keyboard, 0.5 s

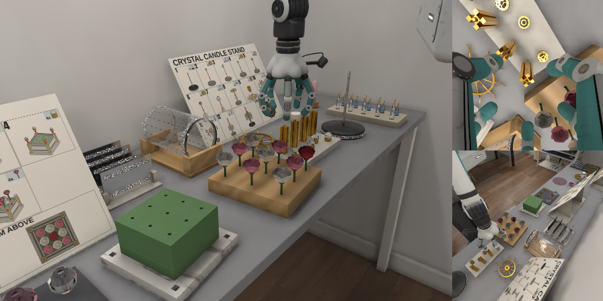R 151 280 882, 0 100 0, -66 0 -75, 89, tips 0 -58 147, 47 -15 147, 29 40 147, -29 40 147, -48 -15 147. Base. Camera 431, -1 41 91, 100 3 0

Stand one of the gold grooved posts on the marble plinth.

> d1 r1 x40 thumb 0 16 -1 index -16 5 -1 middle -10 -14 -1 ring 10 -14 -1 little 16 5 -1
